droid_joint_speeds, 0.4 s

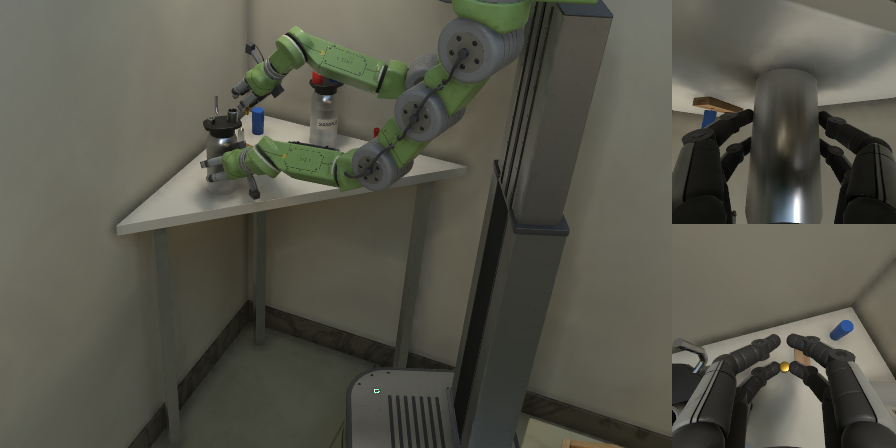R joints 10 -37 72 69 137 79 -83, 533 -365 1013, 51 -43 -75, -62 -79 3, 6, tips 18 -11 147, 18 11 147, -18 13 147, -18 -12 147. L joints -36 28 -9 58 46 -30 -127, 572 -248 884, 49 -69 -53, 82 58 0, 67, tips 18 43 146, 18 -40 147, -18 -40 147, -18 43 147. Torso joints 831. Base. Camera 359 1517 1942, -3 -82 -57, -100 0 6

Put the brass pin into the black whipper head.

[-0.11, 0.21, 0.47, -0.28, 0.28, 0.55, -0.85, 0.96, 0.000, 0.000, 0.000, 0.000, 0.000, 0.000, 0.000, -0.003, -0.001, 0.000, 0.003, -0.003, 0.00, -0.01, 0.00, 0.03, -0.02, -0.02, 0.04, 0.59, 0.000, 0.000, 0.000, 0.000, 0.000, 0.000, 0.000, 0.000, 0.000, 0.000, 0.000, 0.000, -0.006, 0.000, 0.000, 0.000]
